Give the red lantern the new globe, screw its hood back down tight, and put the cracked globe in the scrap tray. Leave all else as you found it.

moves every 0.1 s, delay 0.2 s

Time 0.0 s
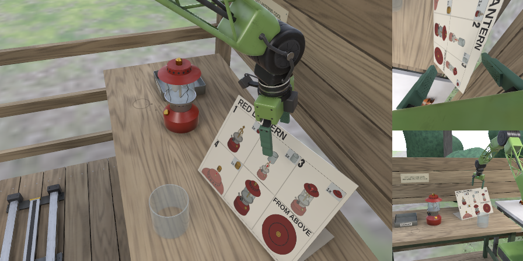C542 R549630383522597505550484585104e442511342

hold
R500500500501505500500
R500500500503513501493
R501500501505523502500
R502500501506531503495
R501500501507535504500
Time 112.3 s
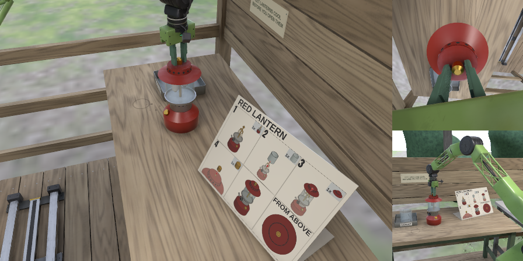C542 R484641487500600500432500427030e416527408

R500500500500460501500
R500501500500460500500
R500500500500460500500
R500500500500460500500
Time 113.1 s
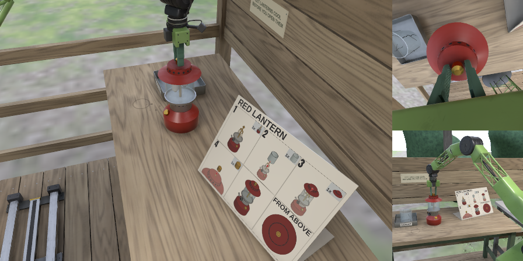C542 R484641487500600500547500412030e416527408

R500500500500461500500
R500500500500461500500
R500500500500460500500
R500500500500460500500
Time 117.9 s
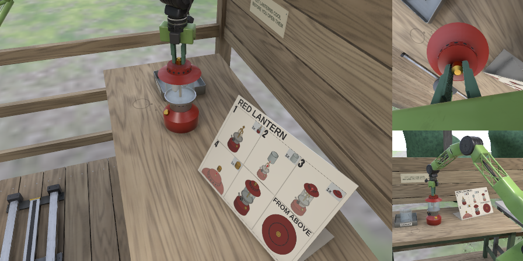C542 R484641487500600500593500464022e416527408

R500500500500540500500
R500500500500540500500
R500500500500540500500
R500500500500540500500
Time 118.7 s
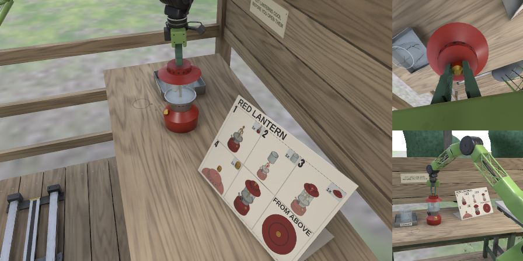C542 R484641487500600500497500400022e416527408

R500500500500540500500
R500500500500540500500
R500500500500540500500
R500500500500540500500
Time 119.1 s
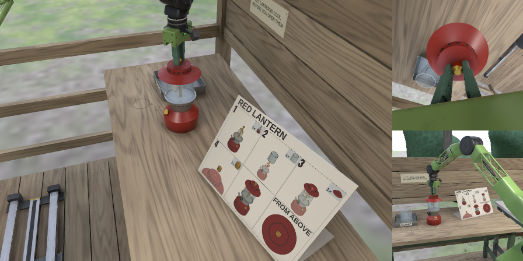C542 R484641487500600500439500421022e416527408

R500500500500540500500
R500500500500540500500
R500500500500540500500
R500500500500540500500
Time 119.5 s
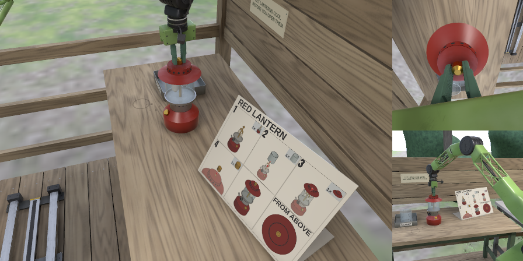C542 R484641487500600500404500471022e416527408

R500500500500540500500
R500500500500540500500
R500500500500535500500
R500500500500519500500
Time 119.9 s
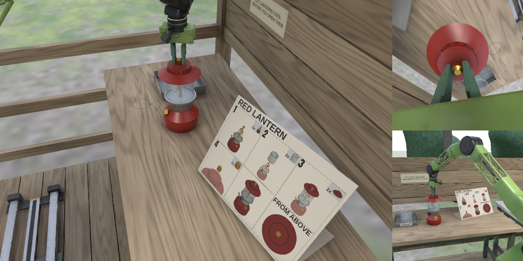C542 R484641487500600500405500532022e416527408

R500500500500506500500
hold
hold
R500500500500500500510
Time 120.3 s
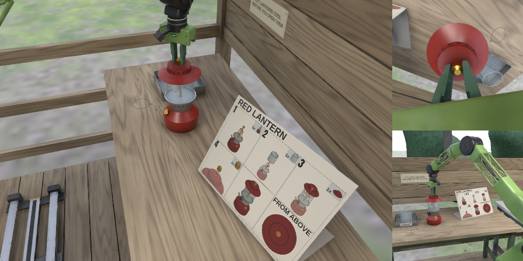C542 R484641487500600500412500548022e416527408

R500500500500500500508
hold
hold
R500500500500494500500
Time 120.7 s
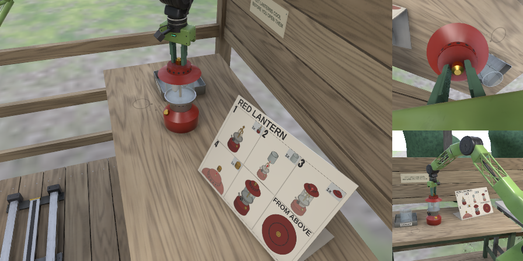C542 R484641487500600500412500548030e416527408

R500500500500479500500
R500500500500466500500
R500500500500461500500
R500500500500460500500
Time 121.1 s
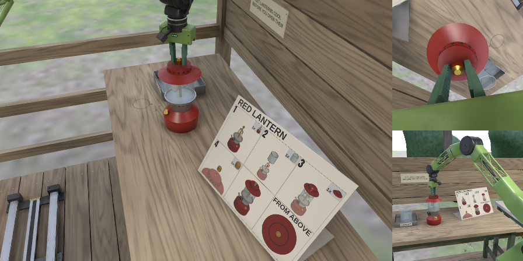C542 R484641487500600500404500528030e416527408

R500500500500460500500
R500500500500460500500
R500500500500460500500
R500500500500460500500
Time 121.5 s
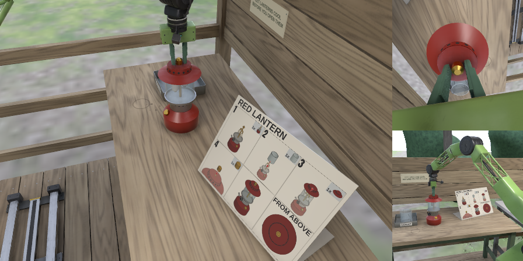C542 R484641487500600500408500460030e416527408

R500500500500460501500
R500500500500460501500
R500500500500460500500
R500500500500460500500
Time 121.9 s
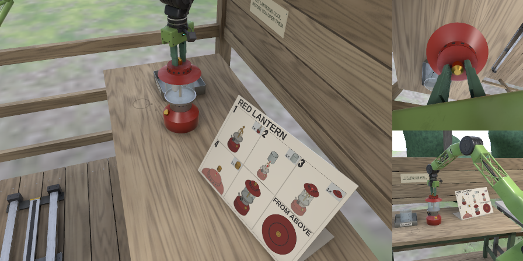C542 R484641487500600500449500414030e416527408

R500500500500460500500
R500501500500460500500
R499499500500460500500
R500500500500460500500
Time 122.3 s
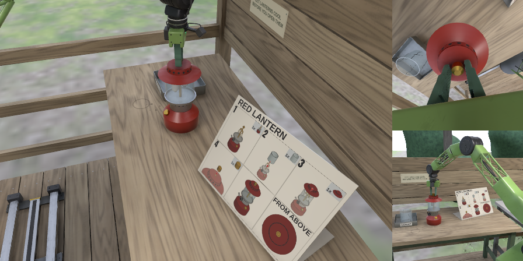C542 R484641487500600500509500400030e416527408

R500500500500460500500
R500500500500460500500
R500500500500460500500
R500500500500461500500
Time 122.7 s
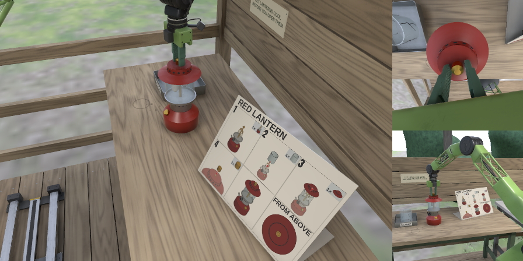C542 R484641487500600500565500424030e416527408

R500500500500461500500
R500500500500460500500
R500500500500460500500
R500500500500460500500
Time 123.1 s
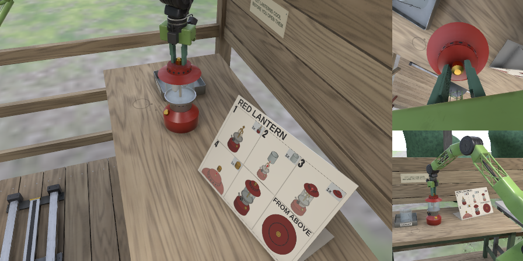C542 R484641487500600500597500475030e416527408

R500500500500460500500
R500500500500460500500
R500500500500460500500
R500500500500460500500
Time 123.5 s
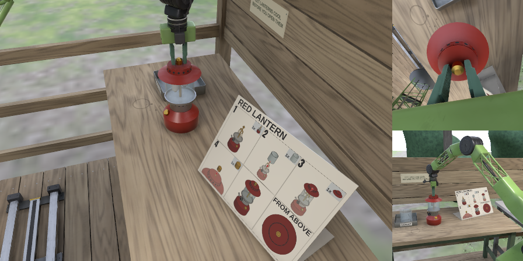C542 R484641487500600500596500529030e416527408

R500500500500460500500
R500500500500460500500
R500500500500460500500
R500500500500460500500
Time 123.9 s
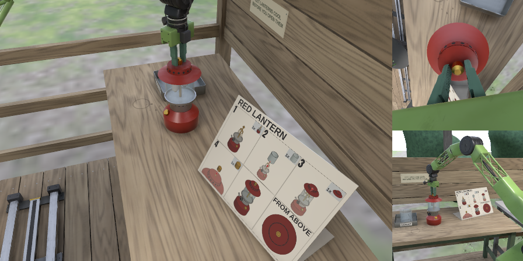C542 R484641487500600500554500584030e416527408

R500500500500460500500
R500500500500460500500
R500500500500460500500
R500500500500461500500
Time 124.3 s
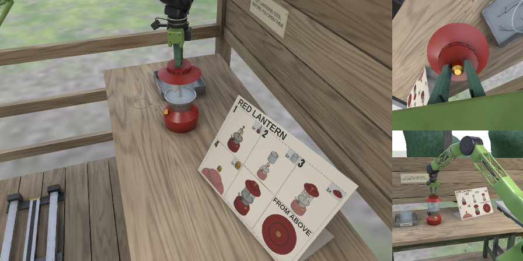C542 R484641487500600500503500600030e416527408

R500500500500461500500
R500500500500468500500
R500500500500484500500
hold
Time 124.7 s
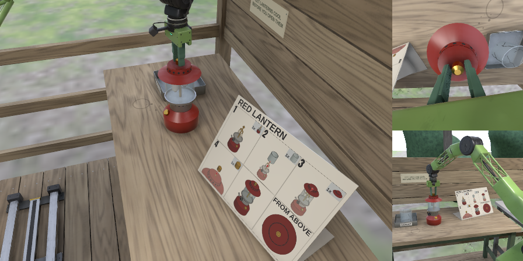C542 R484641487500600500443500582030e416527408

hold
R500500500500500500470
hold
hold
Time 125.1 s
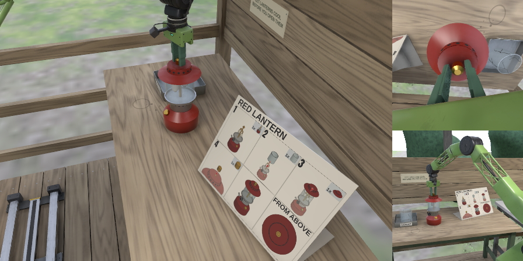C542 R484641487500600500440500580027e416527408

hold
hold
hold
R500500500500508500500
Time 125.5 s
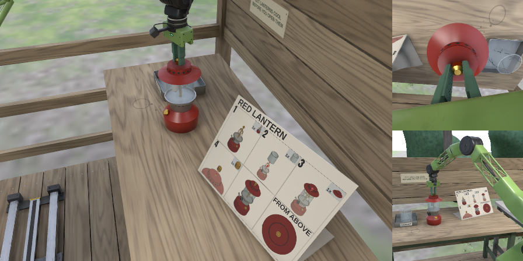C542 R484641487500600500440500580022e416527408

R500500500500524500500
R500500500500536500500
R500500500500540500500
R500500500500540500500
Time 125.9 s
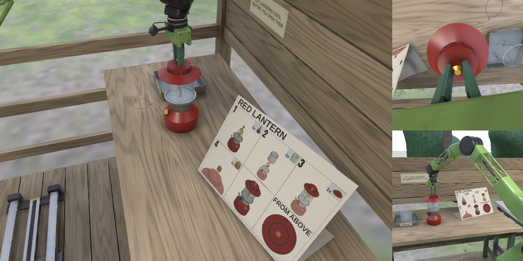C542 R484641487500600500468500595022e416527408

R500500500500540500500
R500500500500540500500
R500500500500540500500
R500500500500540500500
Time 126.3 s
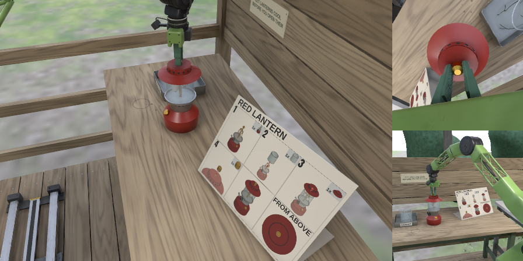C542 R484641487500600500529500596022e416527408

R500500500500540500500
R500500500500540500500
R500500500500540500500
R500500500500540500500
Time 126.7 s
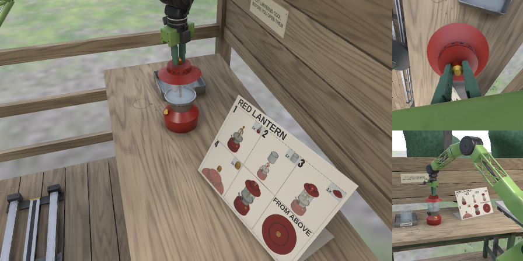C542 R484641487500600500579500561022e416527408

R500500500500540500500
R500500500500539500500
R500500500500539500500
R500500500500540500500
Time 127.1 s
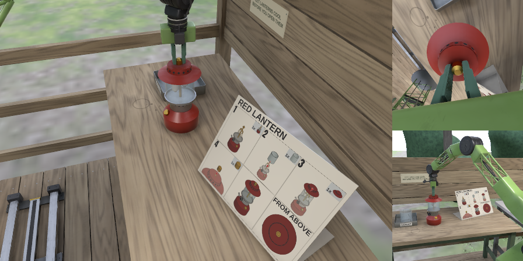C542 R484641487500600500600500504022e416527408

R500500500500540500500
R500500500500540500500
R500500500500540500500
R500500500500540500500
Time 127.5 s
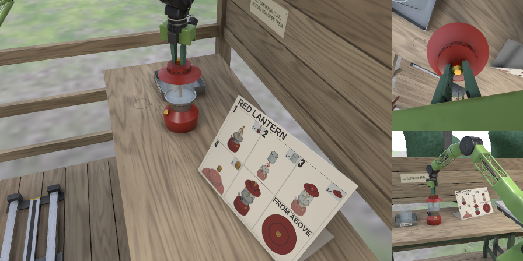C542 R484641487500600500584500445022e416527408

R500500500500540500500
R500500500500540500500
R500500500500540500500
R500500500500540500500
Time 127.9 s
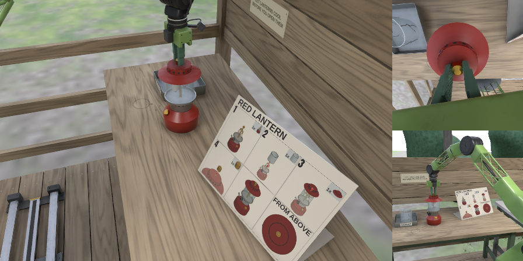C542 R484641487500600500536500407022e416527408

R500500500500540500500
R500500500500540500500
R500500500500540500500
R500500500500540500500
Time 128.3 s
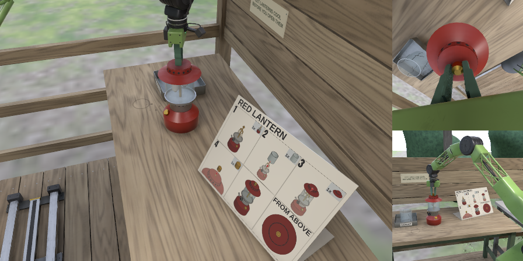C542 R484641487500600500475500403022e416527408

R500500500500540500500
R500500500500540500500
R500500500500540500500
R500500500500540500500
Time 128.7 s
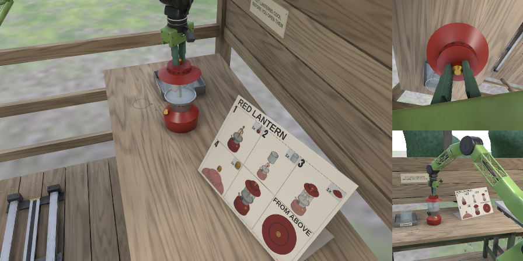C542 R484641487500600500423500436022e416527408

R500500500500540500500
R500500500500540500500
R500500500500540500500
R500500500500540500500
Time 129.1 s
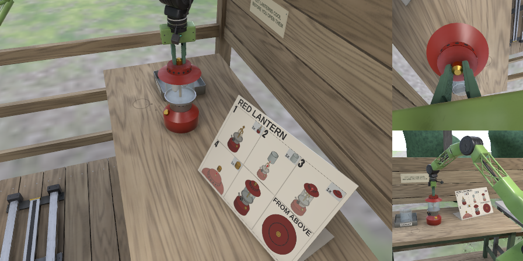C542 R484641487500600500400500492022e416527408

R500500500500540500500
R500500500500529500500
R500500500500513500500
hold
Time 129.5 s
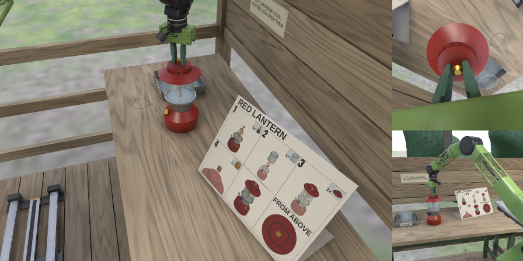C542 R484641487500600500411500546022e416527408

hold
R500500500500499500510
R500500500500499500508
hold
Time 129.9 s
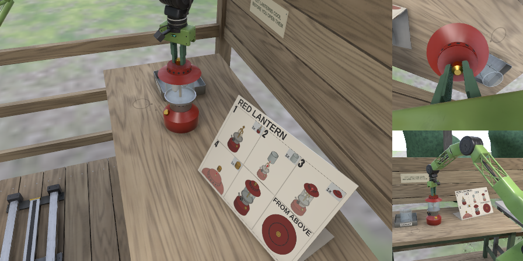C542 R484641487500600500412500548023e416527408

hold
R500500500500497500500
R500500500500482500500
R500500500500467500500
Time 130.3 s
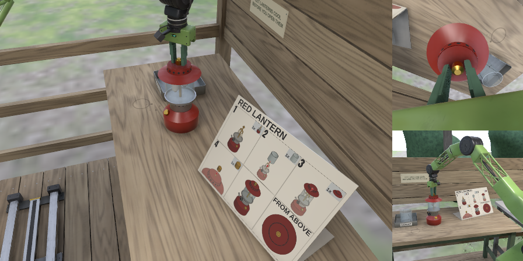C542 R484641487500600500411500546030e416527408

R500500500500462500500
R500500500500461500500
R500500500500461501500
R500500500500461501500
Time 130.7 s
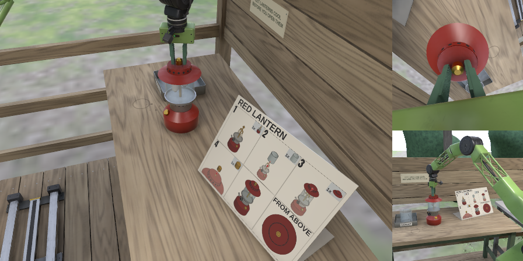C542 R484641487500600500400500493030e416527408

R500500500500461500500
R500500500500461500500
R500500501500461500500
R500501500500461500500
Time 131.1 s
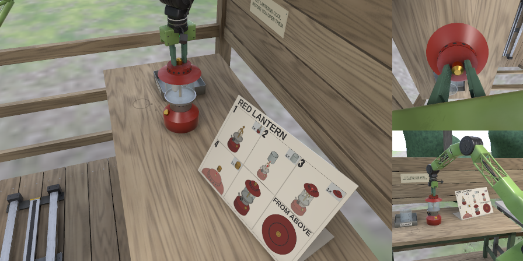C542 R484641487500600500422500437030e416527408

R500500500500461500500
R500500500500461500500
R500500500500461500500
R500499500500461500500
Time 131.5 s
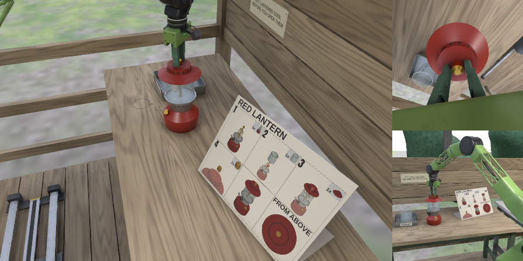C542 R484641487500600500472500404030e416527408

R500500500500461500500
R500501500500461500500
R500500500500461500500
R500500500500461500500
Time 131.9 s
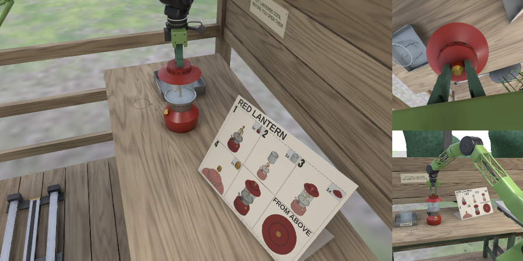C542 R484641487500600500532500405030e416527408

R500500500500461500500
R500500500500461500500
R500500500500461500500
R500500500500461500500
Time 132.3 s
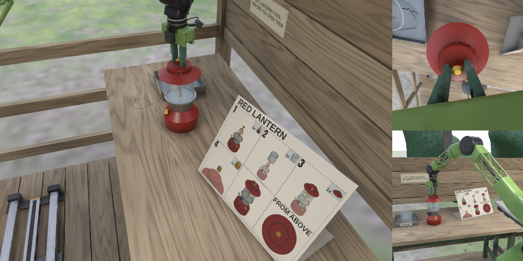C542 R484641487500600500580500440030e416527408

R500500500500461500500
R500500500500461500500
R500500500500461500500
R500500500500461500500
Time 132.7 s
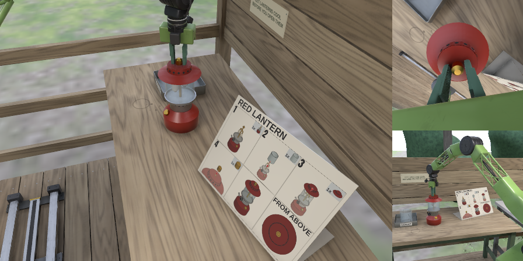C542 R484641487500600500600500497030e416527408

R500500500500462500500
R500500500500462500500
R500500500500461500500
R500500500500461500500
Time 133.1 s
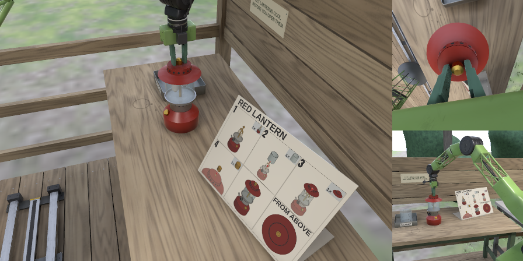C542 R484641487500600500585500553030e416527408

R500500500500463500500
R500500500500476500500
R500500500500491500500
hold
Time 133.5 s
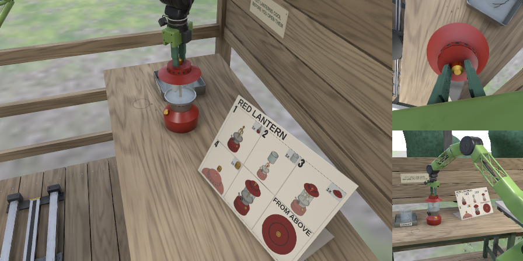C542 R484641487500600500548500588030e417527408

R500500500500501500470
hold
hold
hold
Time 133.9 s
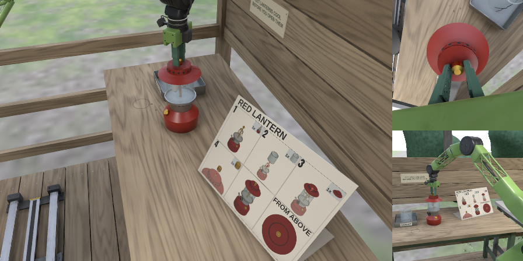C542 R484641487500600500547500588023e417527408

hold
hold
R500500500500502500500
R500500500500515500500
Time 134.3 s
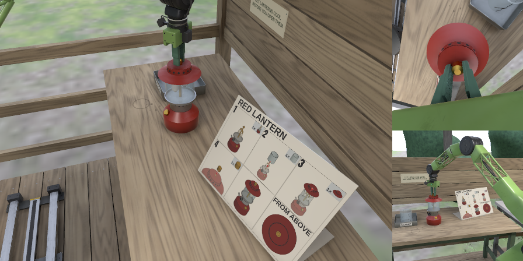C542 R484641487500600500547500588022e417527408

R500500500500531500500
R500500500500539500500
R500500500500540500500
R500500500500540500500
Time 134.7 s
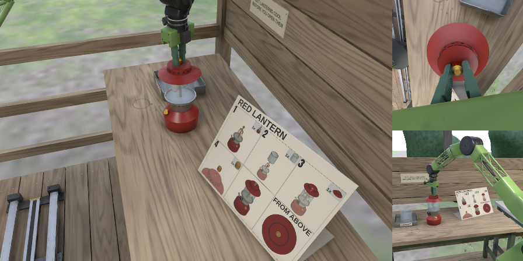C542 R484641487500600500578500563022e416527408

R500500500499540500500
R500500500499540500500
R500500500500540500500
R500500500500540500500
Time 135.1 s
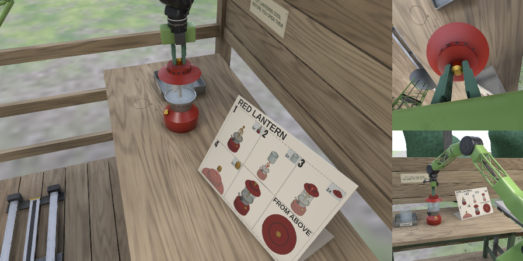C542 R484641487500600500600500506022e416527408

R500500500500540500500
R500500500500540500500
R500500500500540500500
R500500500500540500500
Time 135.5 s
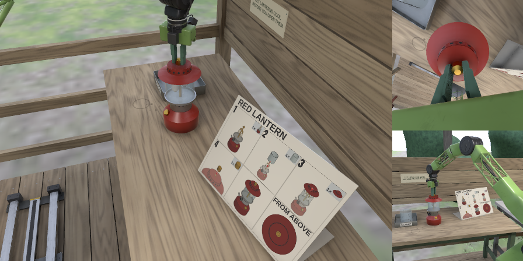C542 R484641487500600500585500447022e416527408

R500500500500540500500
R500500500500540500500
R500500500500540500500
R500500500500540500500
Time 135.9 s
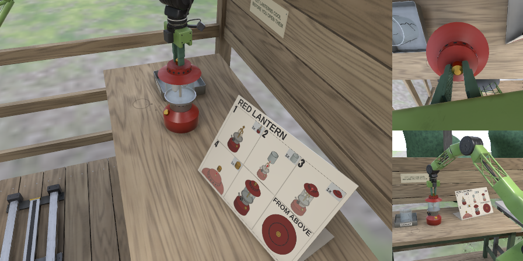C542 R484641487500600500545500411022e416527408

R500500500500540500500
R500500500500540500500
R500500500500540500500
R500500500500540500500
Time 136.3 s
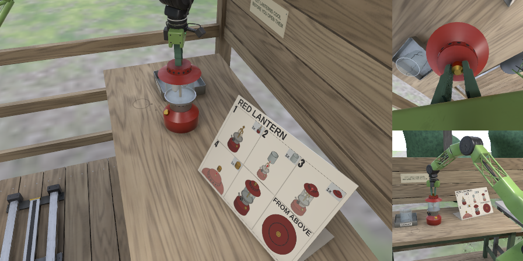C542 R484641487500600500477500403022e416527408

R500500500500541500500
R500500500500541500500
R500500500500540500500
R500500500500538500500
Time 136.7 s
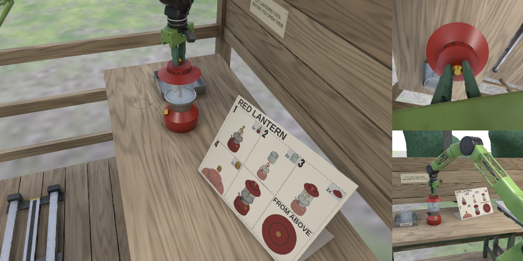C542 R484641487500600500425500434022e416527408

R500500500500526500500
hold
hold
hold
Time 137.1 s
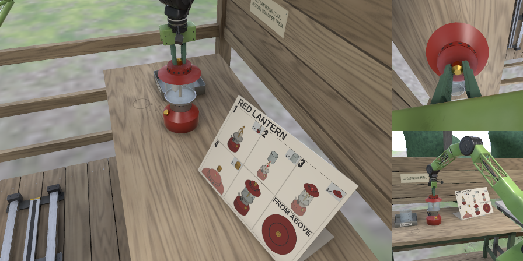C542 R484641487500600500406500466022e416527408

R500500500500512500500
R500500500500522500500
R500500500500516500500
R500500500500506500500
